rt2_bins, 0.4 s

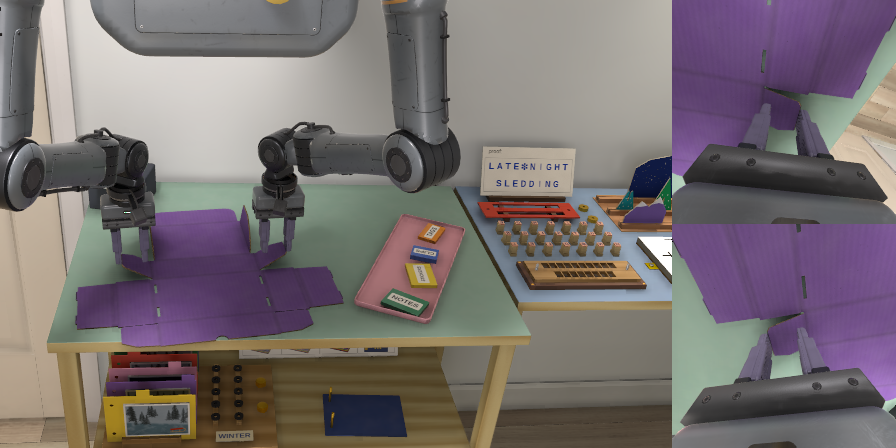R 279 -139 48, -1 1 -100, -5 100 1, 37. L 269 143 47, 0 -1 -100, -5 100 -1, 38. Base. Camera -1019 105 870, 83 -23 -50, -22 -97 8

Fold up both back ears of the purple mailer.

0 127 134 141 154 130 127 157 128 122 141 103 127 129 157 128 128 128
